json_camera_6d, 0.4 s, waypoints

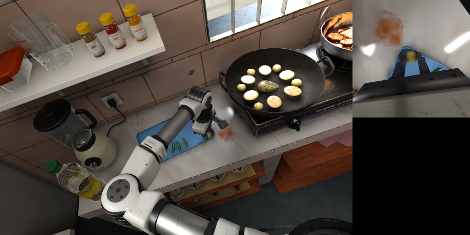R 127 65 815, 24 57 78, -44 78 -44, 30. Base. Camera 1382, -24 -58 -78
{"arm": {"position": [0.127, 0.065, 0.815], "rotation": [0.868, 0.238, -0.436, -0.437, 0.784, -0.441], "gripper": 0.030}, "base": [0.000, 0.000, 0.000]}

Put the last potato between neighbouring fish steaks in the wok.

{"arm": {"position": [0.125, 0.059, 0.806], "rotation": [0.867, 0.236, -0.440, -0.438, 0.783, -0.443], "gripper": 0.024}, "base": [0.000, 0.000, 0.000]}
